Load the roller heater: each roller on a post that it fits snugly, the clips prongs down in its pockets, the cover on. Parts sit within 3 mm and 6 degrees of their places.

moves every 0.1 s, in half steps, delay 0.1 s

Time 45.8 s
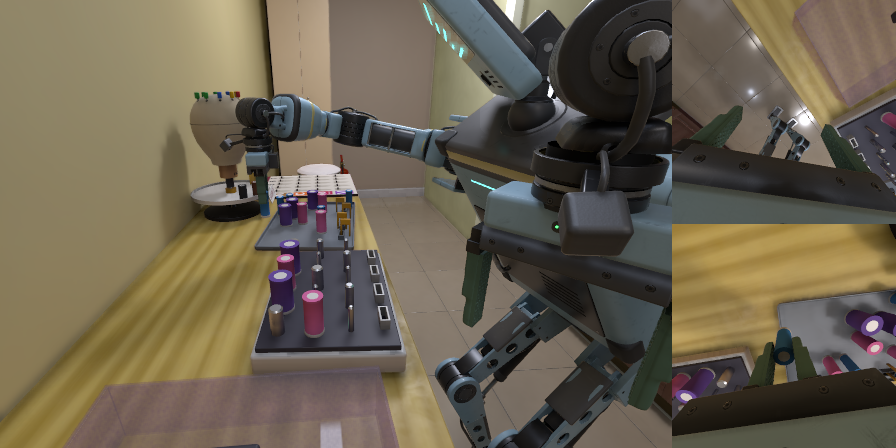C523 R452568459499600500496500600024e510531506 L541554303500600500431500572110e613497275

R538474414
R540492408
R542500407
R541502405
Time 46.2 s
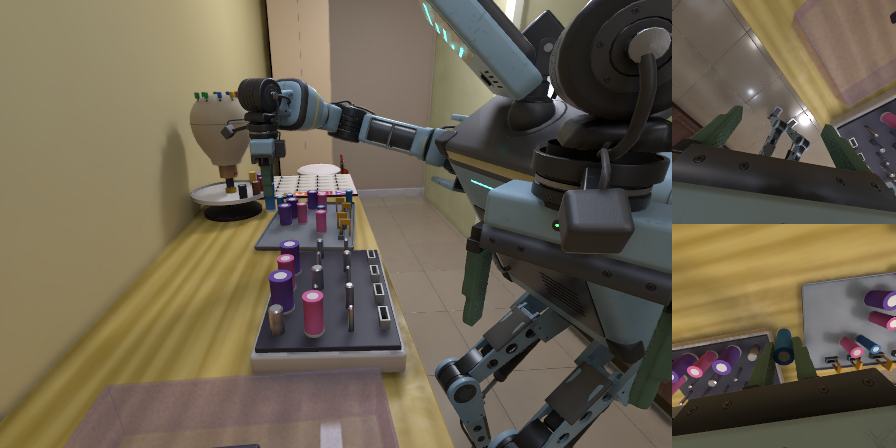C523 R460561440499600501496499600024e507528498 L541554303500600500431500572110e613497275

R541500405e482490445
R542500407e487486445
R544502406e487488439
R542502407e488494435
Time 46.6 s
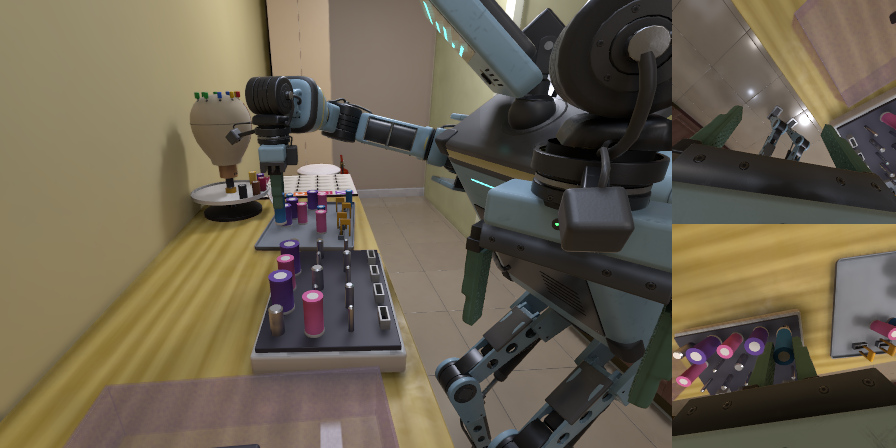C523 R469561419499600501496499600024e503525486 L541554303500600500431500572110e613496275

R541498405e491488427
R541500405
R542500407
R542500407
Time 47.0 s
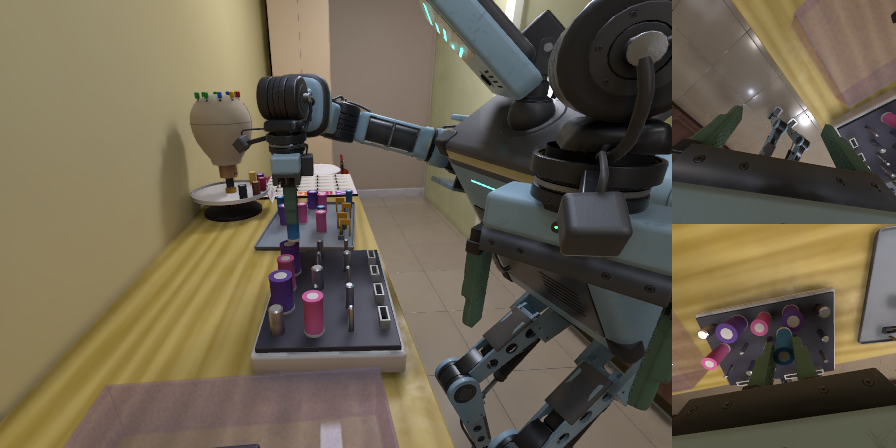C523 R478562398499600501496499600024e501523470 L541555303500600500431500572110e613497275

R540510409
R536518417
R524530444
R512536473
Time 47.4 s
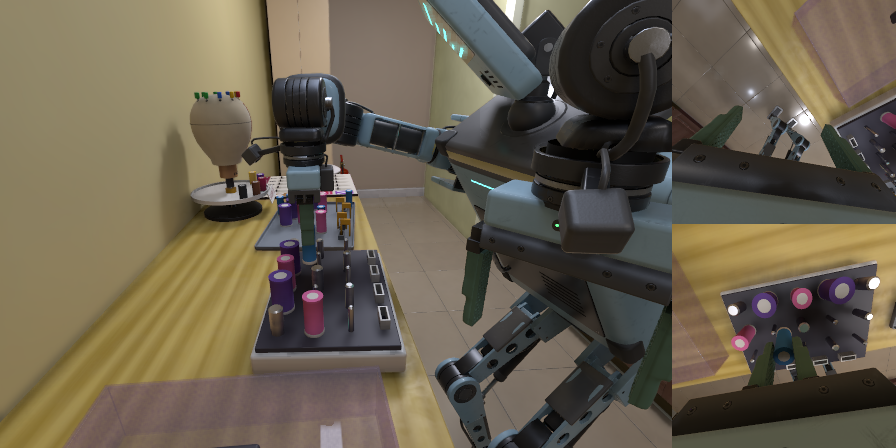C523 R487563378499600501496499600024e502523452 L541554303500600500431500572110e613497275

R504526492
R499512498
hold
R500500500
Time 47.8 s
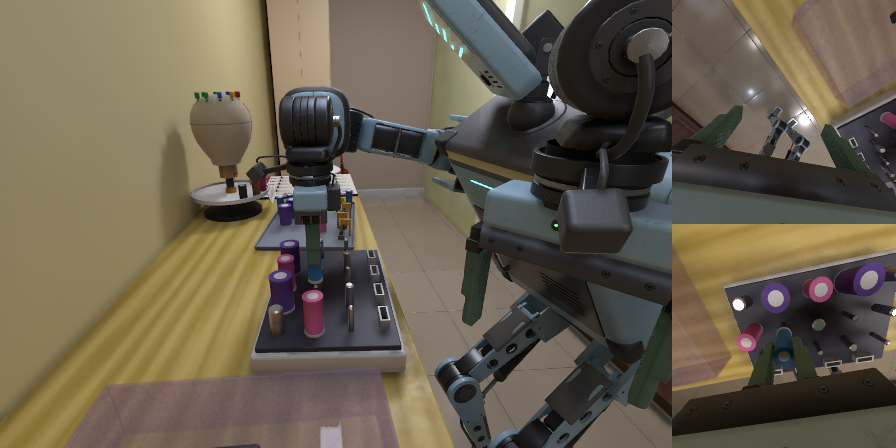C523 R489569375499600500496500600024e502526449 L541554303500600500431500572110e613497275

hold
hold
R500506500
R502512499
R502516499
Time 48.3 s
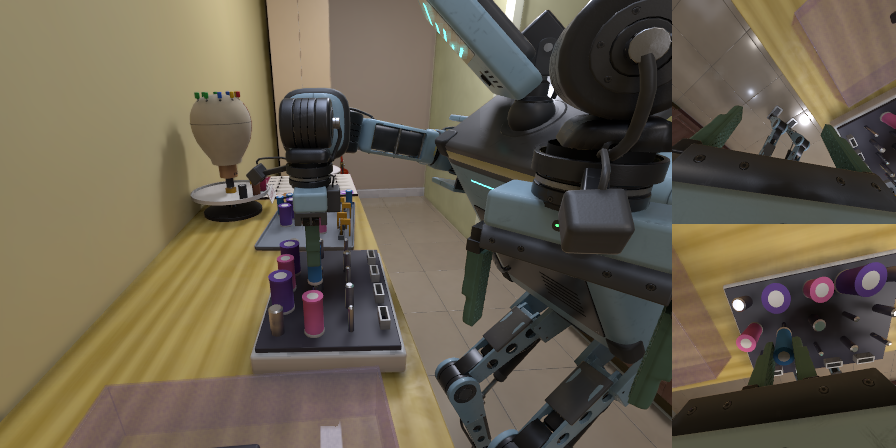C523 R489570375499600500496500600024e502526449 L541554303500600500431500572110e613497275

R500520500
R498528501
R500536500
R500542500
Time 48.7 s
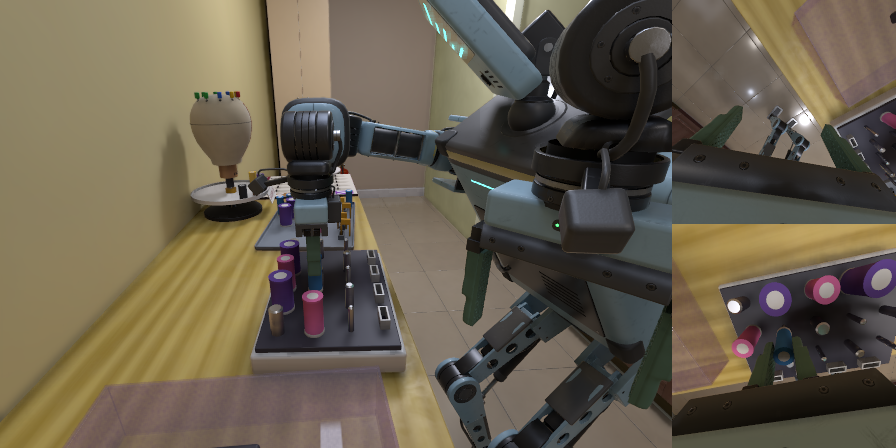C523 R489575374499600500496500600024e501528450 L541554303500600500431500572110e613497275

R500544500
R500540500
R500536500e498514507
R502524499e499504504
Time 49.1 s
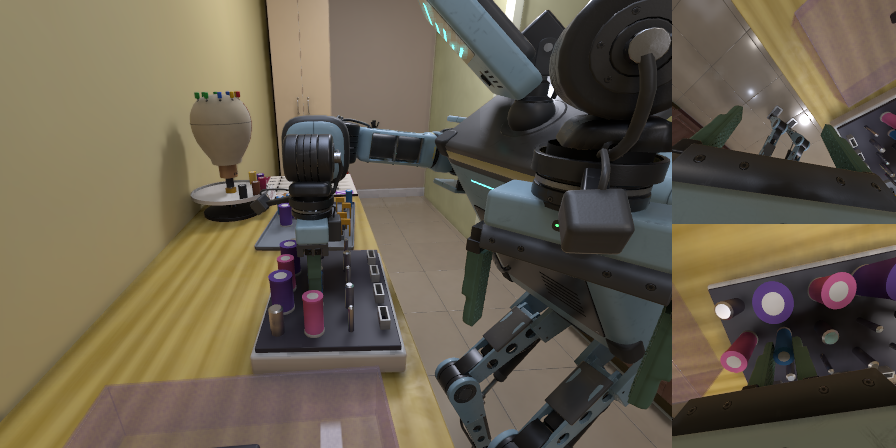C523 R489583374499600500496500600024e500533450 L541554303500600500431500572110e613497275

R502516499500500500500
hold
hold
R500510500
R500506500500500500510
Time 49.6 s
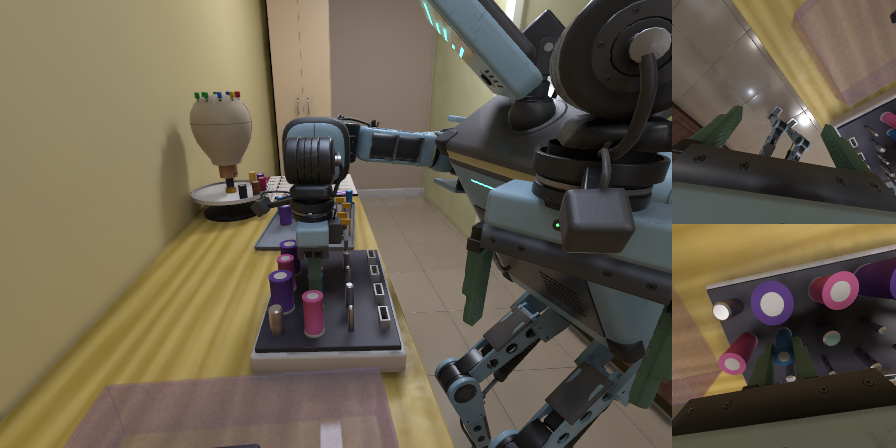C523 R489583375499600500496500600024e500532450 L541554303500600500431500572110e613497275

R500504500500500500509
hold
hold
R500496500
R500476500
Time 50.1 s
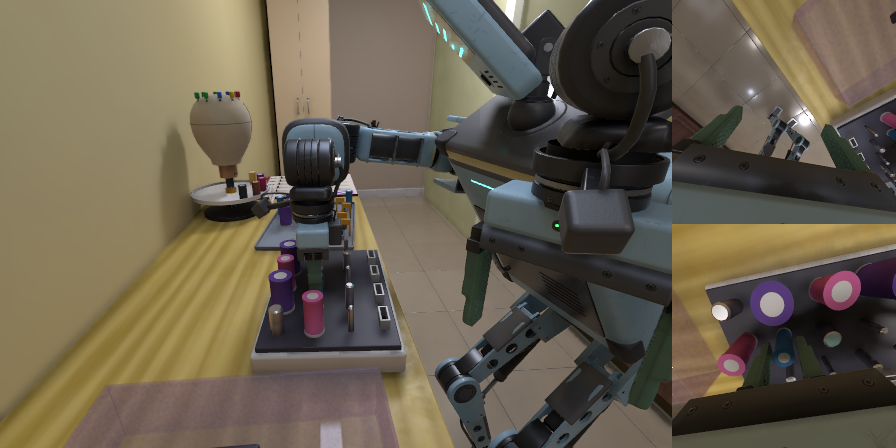C523 R489583375499600500496500600033e500532451 L541554303500600500431500572110e613497275

R500450500
R499424504
R497412516500500500516
R489438550
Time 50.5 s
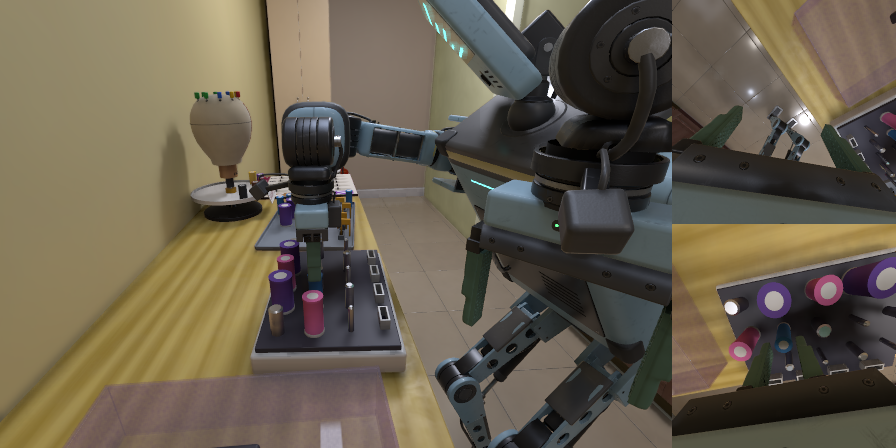C523 R489573375499600500496500600033e501528450 L541554303500600500431500572110e613497275

R479474584500498500500
R473498601
R474508603501498497500
R476512602e505510593
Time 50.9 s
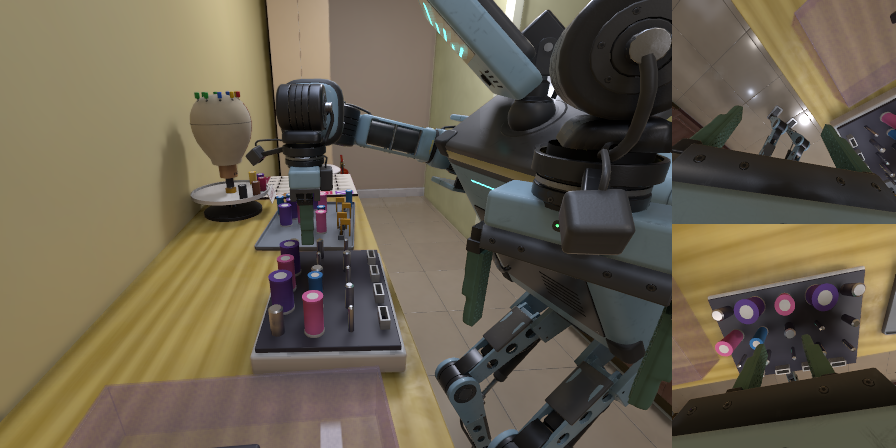C523 R485565391498600500495500600049e500525465 L541554303500600500431500572110e613497275

R475510600500498500500e510510589
R473508601500496500500e515510587
R474512603
R474510603502498499500
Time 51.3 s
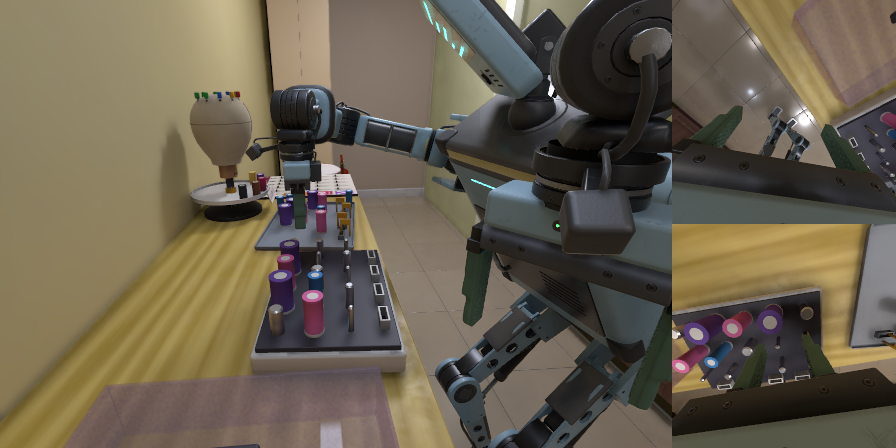C523 R479567414499600500493500600049e502528486 L541554303500600500431500572110e613496275

R474510603502498499500
R476510602500496500500
R474512603
R473510601e537508564
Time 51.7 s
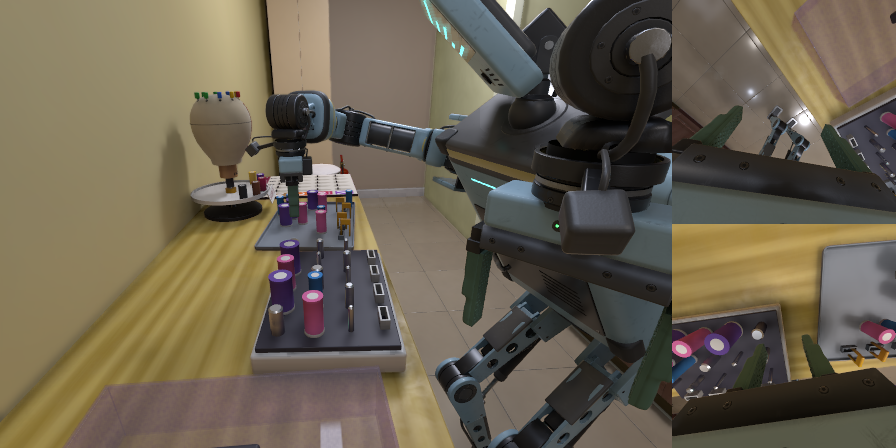C523 R474570437499600500491500600049e509532503 L541554303500600500431500572110e613496275

R474510603502498499500
R475510600502496499500
R474510603
R474510603501498502500
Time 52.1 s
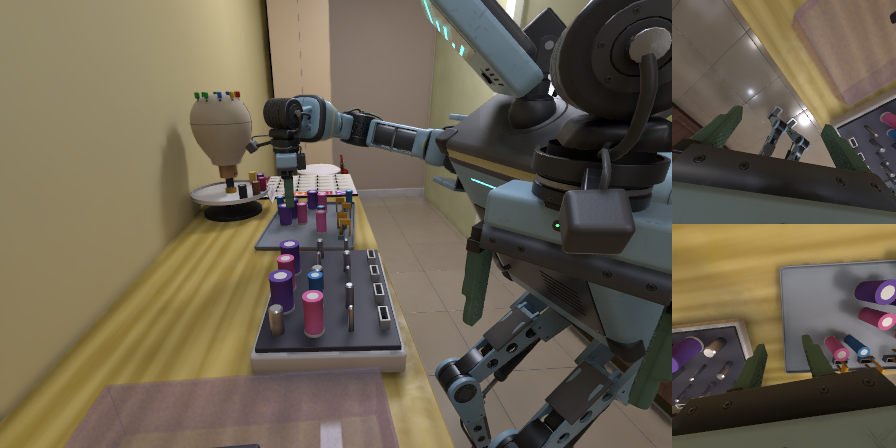C523 R468572459500600500489500599049e517534516 L541554303500600500431500572110e613496275

R473510601501498502500
R474510603500498500500
R475512600502498499500
R477524598502498499500e524504524 Le500502500
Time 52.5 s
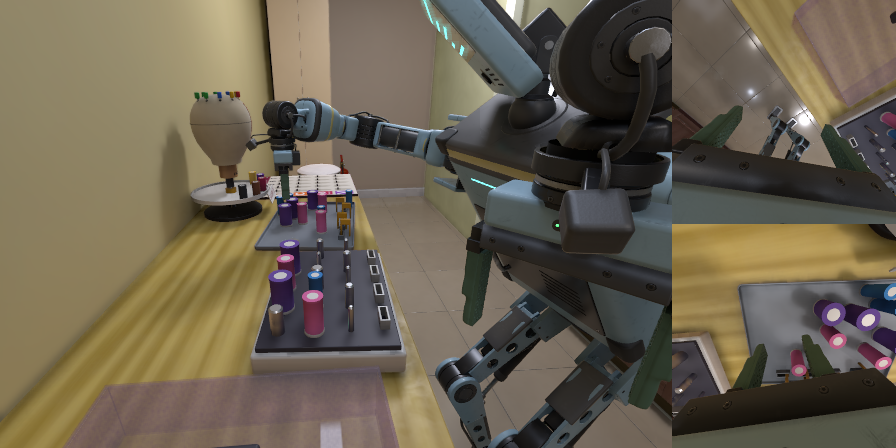C523 R462574482499600500487500599049e524537525 L541554303500600500431500572110e613496275

R477536587500498500500
R485542557
R493544525
R498530507
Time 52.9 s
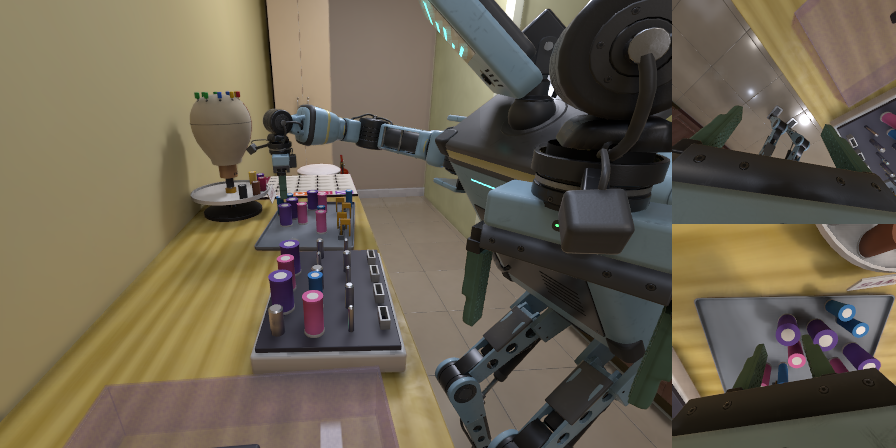C523 R458581500500600500486500599049e528539529 L541554303500600500431500572110e613496275

R501512502
R500504500
hold
hold
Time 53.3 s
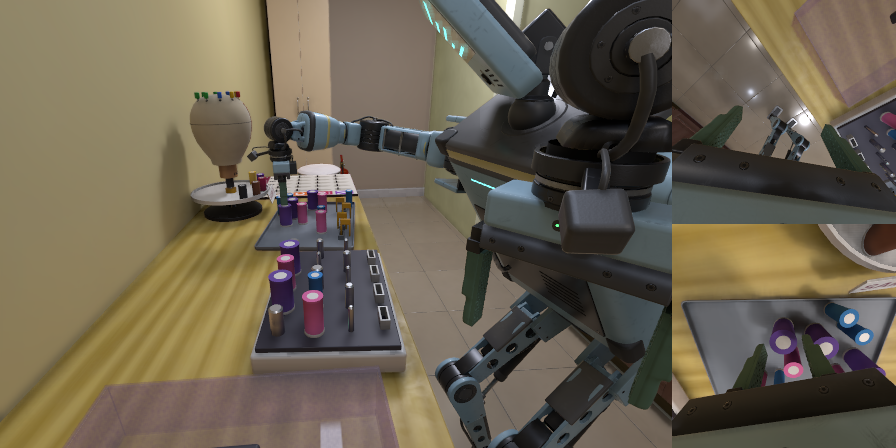C523 R458585502500600500486500599049e529540529 L541554303500600500431500572110e613496275

hold
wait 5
R500512500
R502526499501500502500
R502534499
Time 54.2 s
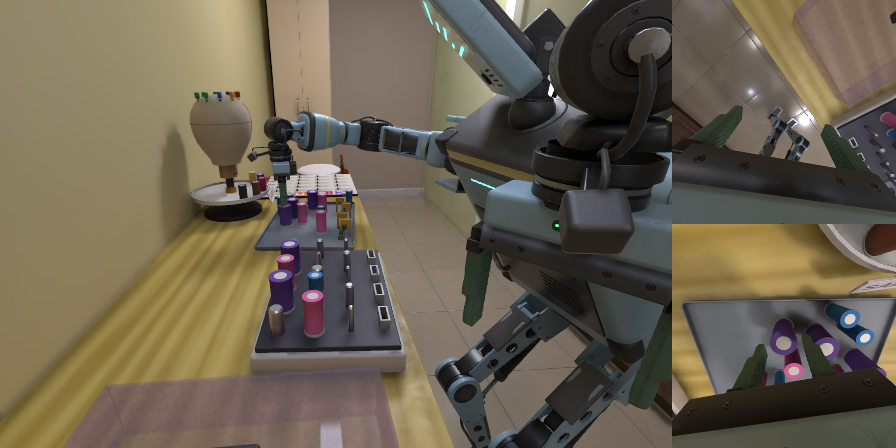C523 R458586501499600500486500599049e529541529 L541554303500600500431500572110e613496275

R500534500
R500524500
R500514500
hold
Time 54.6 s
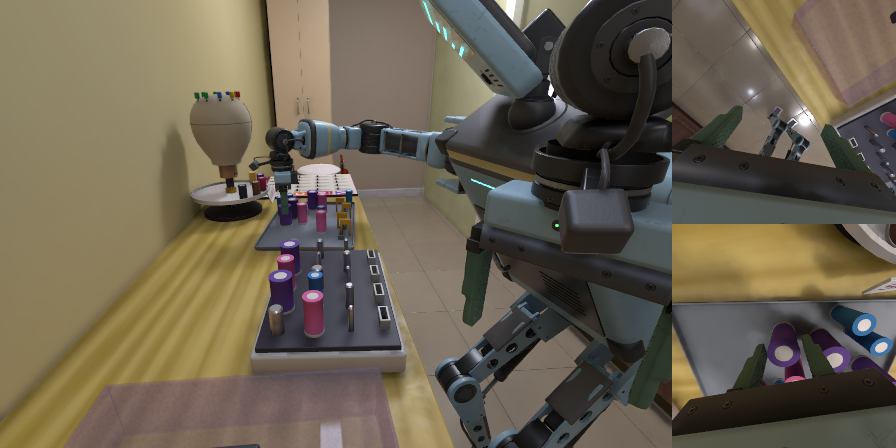C523 R458593501499600501486499599049e530543530 L541554303500600500431500572110e613496275

hold
R500500500500500500487
hold
hold
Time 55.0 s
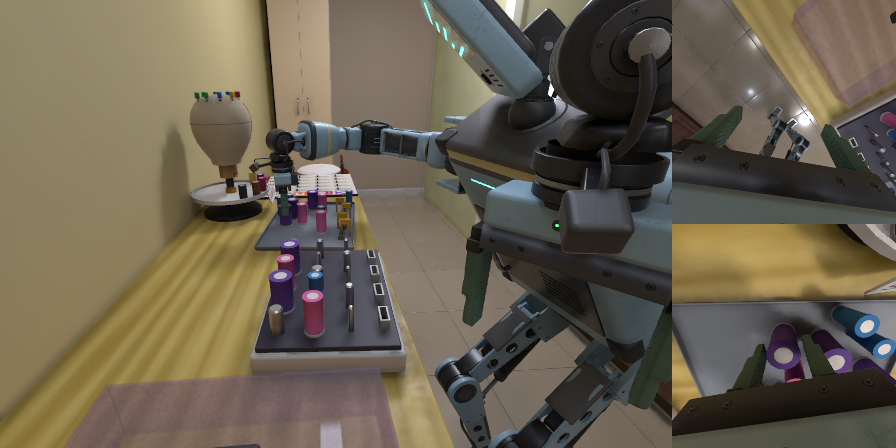C523 R458594501499600501486499599045e530543530 L541554303500600500431500572110e613496275

hold
R500496500
R500476500500500500497
R500452500500500500497
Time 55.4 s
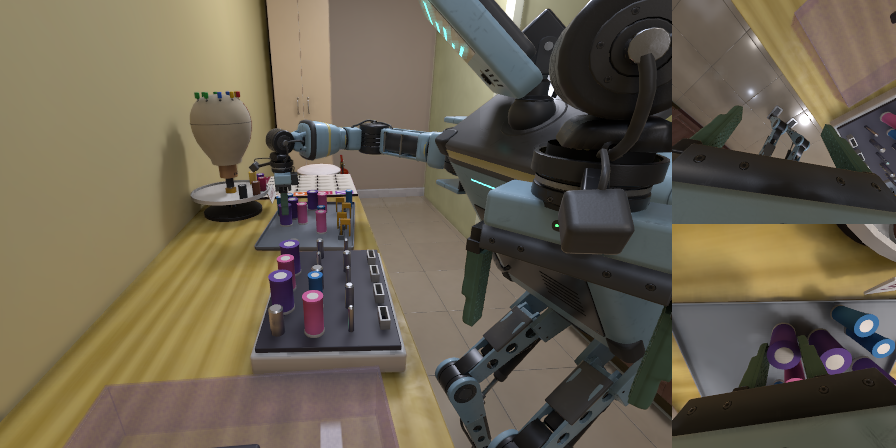C523 R458593501499600501486499599039e530543530 L541554303500600500431500572110e613496275

R502426499500500500497
R501408497
R501402489e487466485
R503408478e484466482
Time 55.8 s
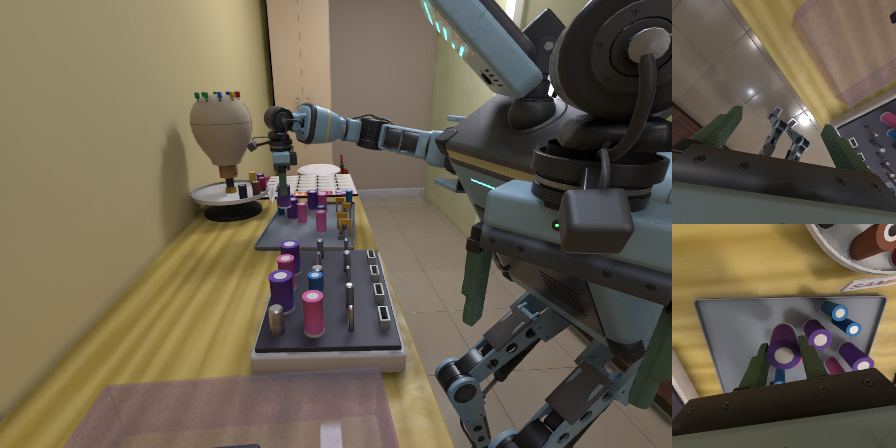C523 R458576501499600500486499599039e529539529 L541554303500600500431500572110e613496275

R509428451e481472479
R517452423500502500500e478482478
R519474408500504500500e478488476
R521492401499504498500e471488469
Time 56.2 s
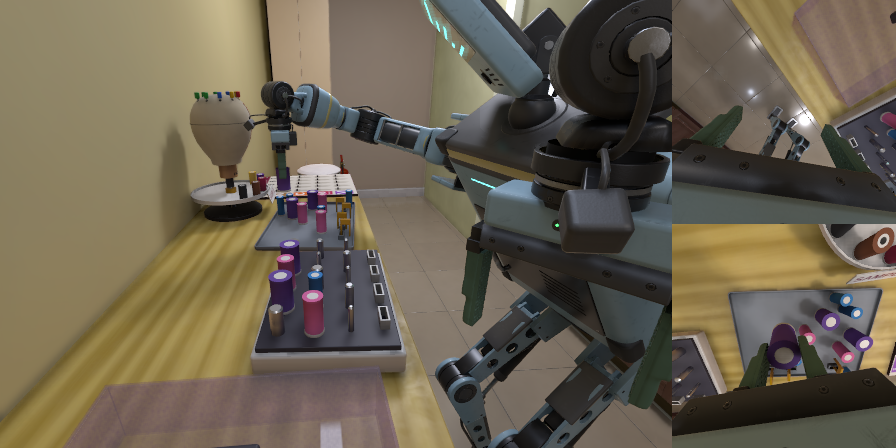C523 R461561488498600501487499599039e525533525 L541554303500600500431500572110e613496275

R520500399499504498500e471492467
R520500399500504500500e469492464
R521502401500504500500e468492460
R521500401500504500500e470490457
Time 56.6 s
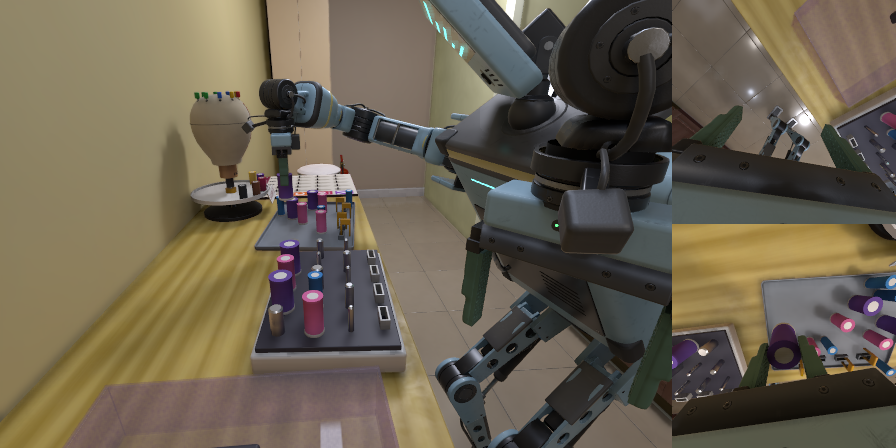C523 R465561466499600501490499600039e518531518 L541554303500600500431500572110e613496275

R521500401498504501500e468490452
R521500401497504499500e468488447
R521500401499504498500
R519502402500504500500
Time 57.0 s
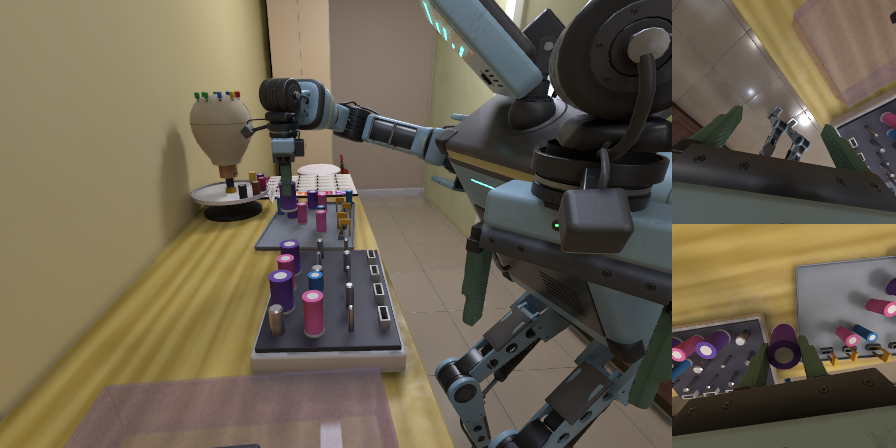C523 R470561443499600501493499600039e511529507 L541554303500600500431500572110e613496275

R520510403
R518518412498502501500
R513530441
R506536473
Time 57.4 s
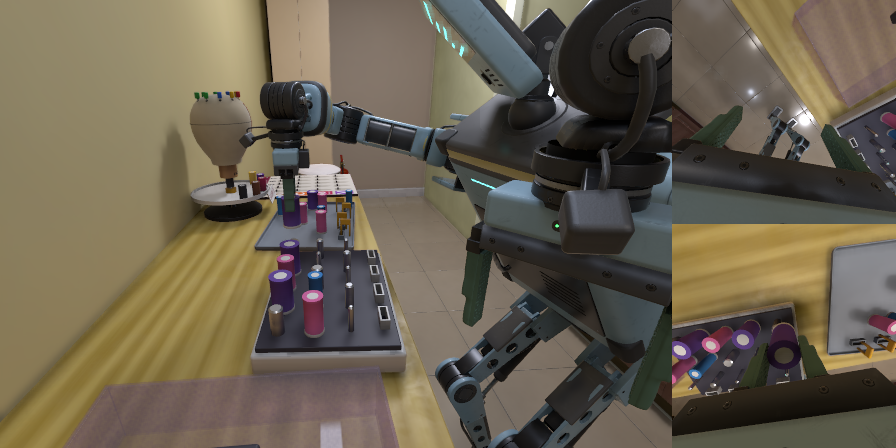C523 R474564423499600501496499600039e505528493 L541554302500600500431500572110e613496275

R502526493
R500512500
hold
hold
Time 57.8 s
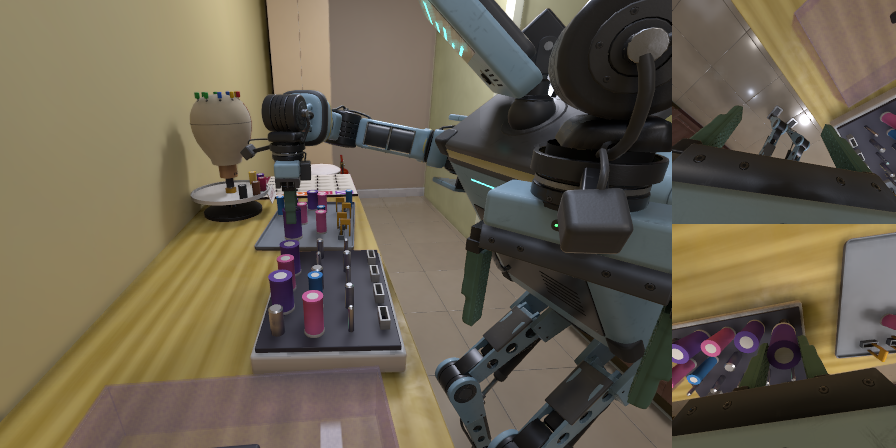C523 R474569421499600500496500600039e504530491 L541554303500600500431500572110e613496275

hold
R498506501
R498512501e500500500
R499516503e500498500
R501518502
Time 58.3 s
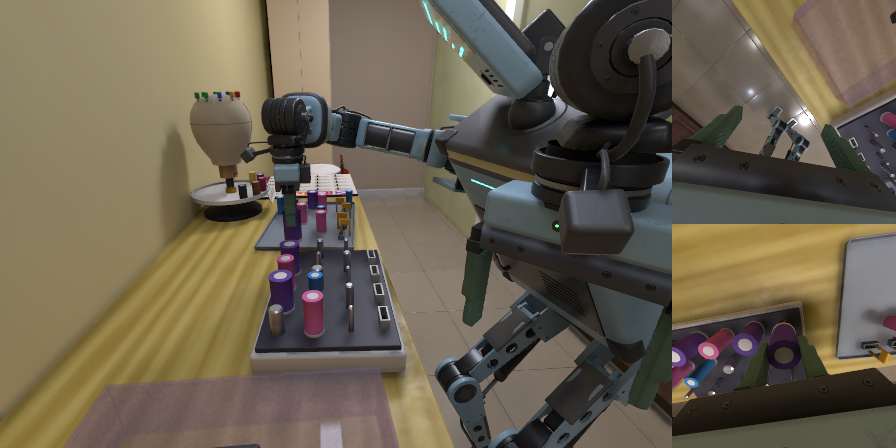C523 R474571422499600500496500600039e504530491 L541554303500600500431500572110e613496275

R500526500
R500538500502500499500
R500544500
R500546500
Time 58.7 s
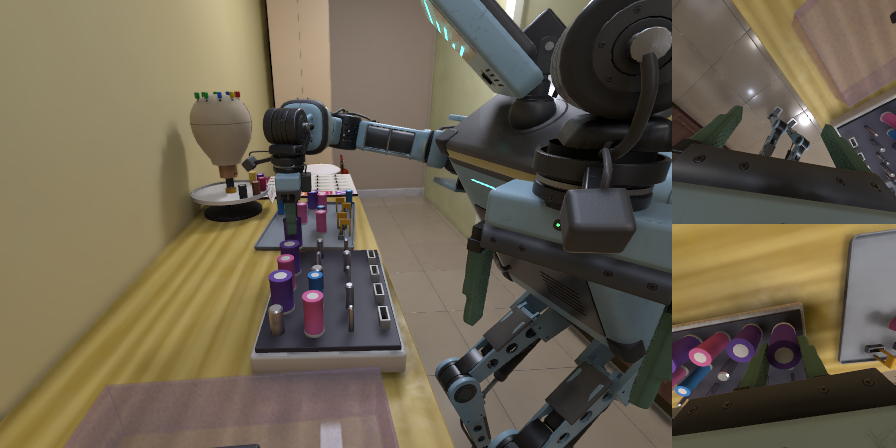C523 R474576422498600501495499600039e504532492 L541554303500600500431500572110e613496275

R500544500
R500540500
R500526500
R501518502
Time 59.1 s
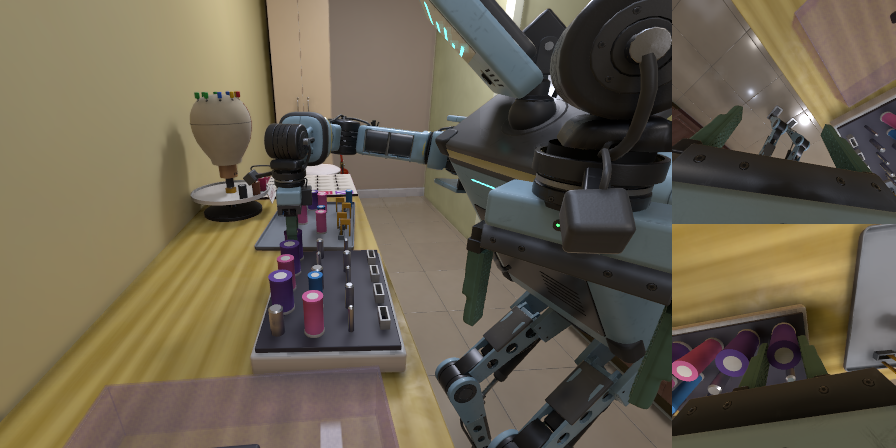C523 R474582422498600501495499600039e503536492 L541554303500600500431500572110e613496275

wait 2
R501512502
R501506502500500500509
hold
R500502500
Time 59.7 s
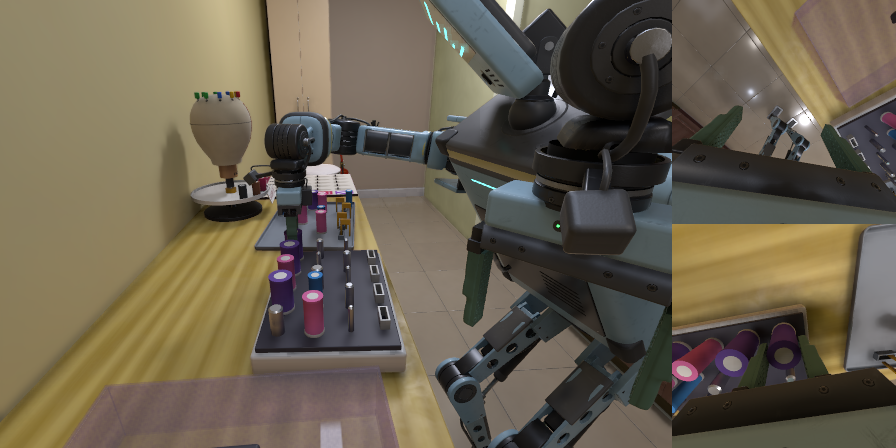C523 R474583422498600501495499600047e503536492 L541554303500600500431500572110e613496275

hold
R499494498
R500474500
R500450500
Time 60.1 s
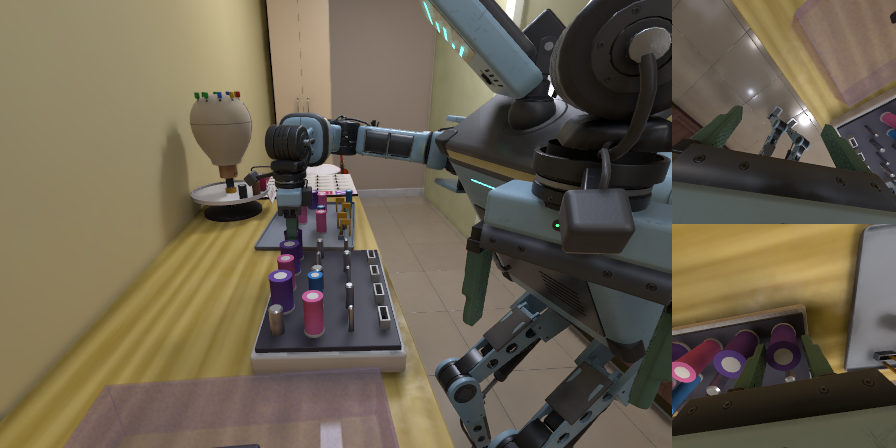C523 R474583422498600501495499600048e503536492 L541554303500600500431500572110e613496275

R499422503
R498410513
R492436549500502500500e518466530
R489476585500506500500e525490559
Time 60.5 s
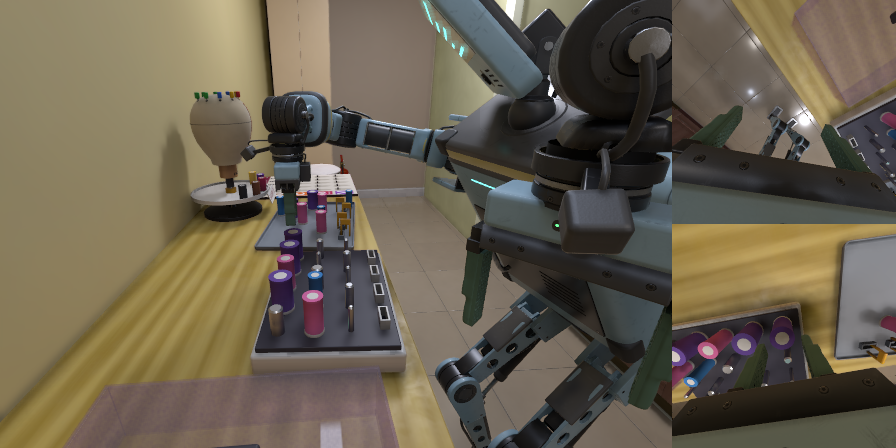C523 R474567423498600500495499600048e504529492 L541554303500600500431500572110e613496275

R487500605500508500500e533510576
R486512607500510500500
R485516605501510497500
R485514604500510500500
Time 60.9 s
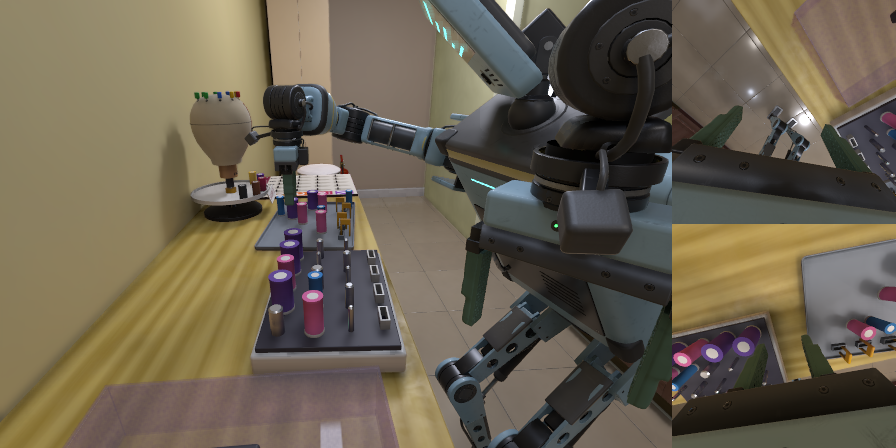C523 R471565444498600500501500600048e511530507 L541554303500600500431500572110e613496275

R485516605500512500500
R487516605500512500500
R487514605502510499500e542508547
R485514605502510499500
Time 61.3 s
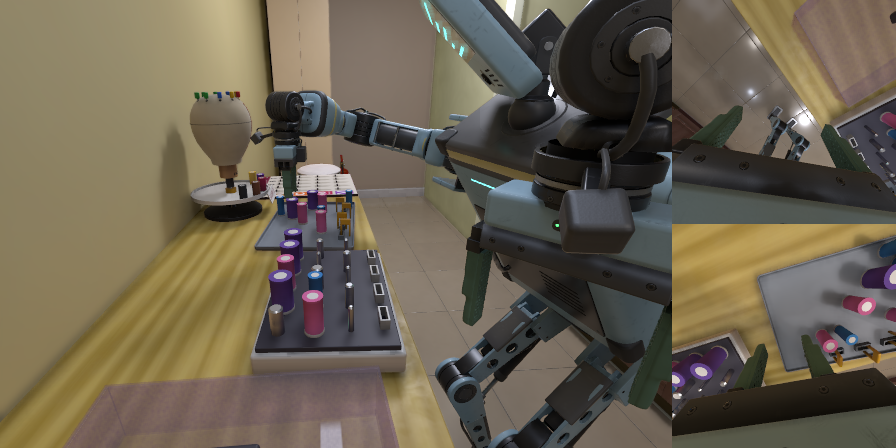C523 R468569468499600500510500600048e520534521 L541554303500600500431500572110e613496275

R485514605500512500500
R485516605500512500500
R485516604500510500500
R485518604501510502500
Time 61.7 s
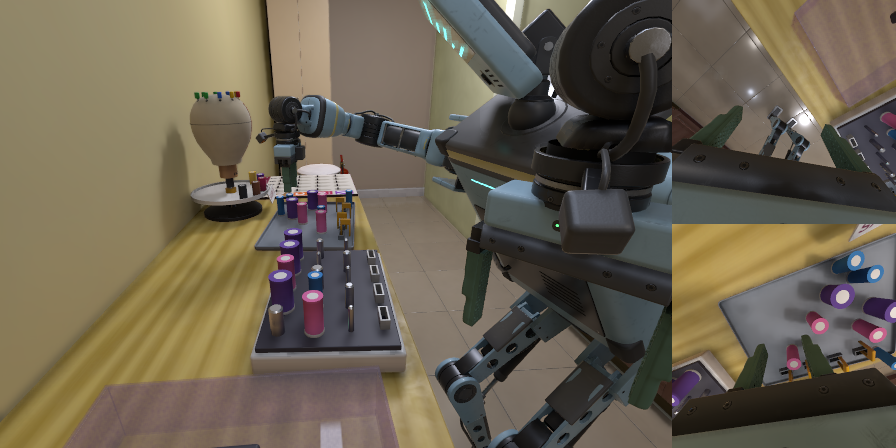C523 R465572491499600500518500598048e529537529 L541554303500600500431500572110e613496275

R487526599501510502500
R489538592502508499500
R492546559
R496546527
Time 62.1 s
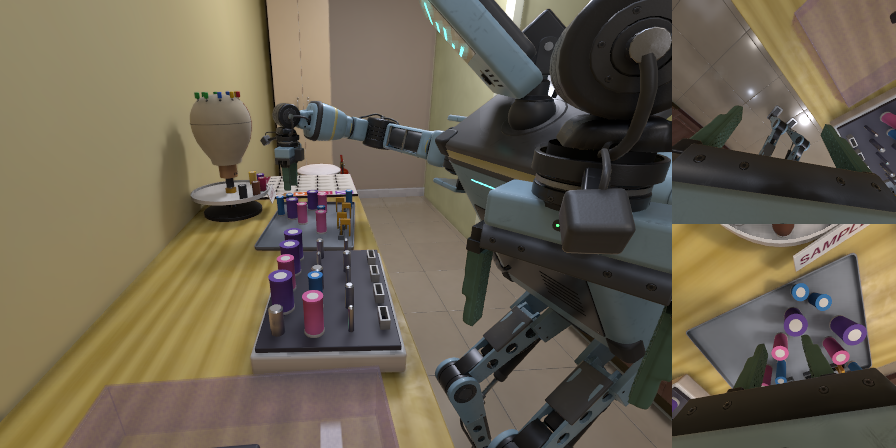C523 R462578513499600500525500597048e535540534 L541554303500600500431500572110e613496275

R499530509501500502500
R501514502
hold
hold
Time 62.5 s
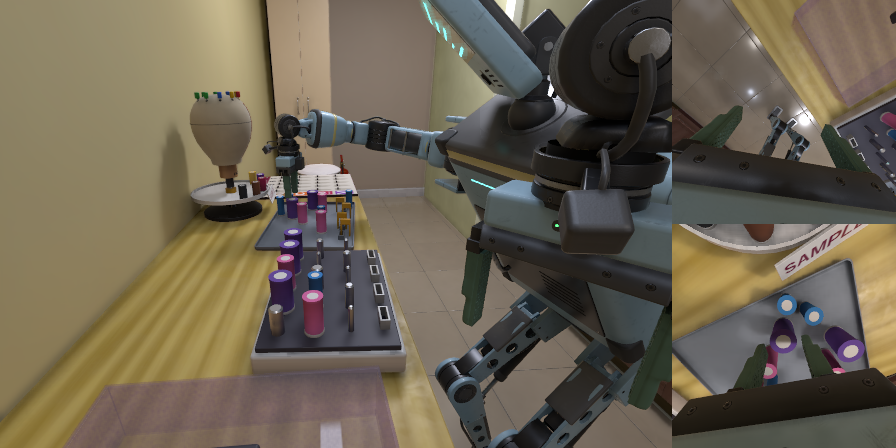C523 R462585517499600501525500597048e536542535 L541554303500600500431500572110e613496275

hold
R499514498
R500530500
R503536501
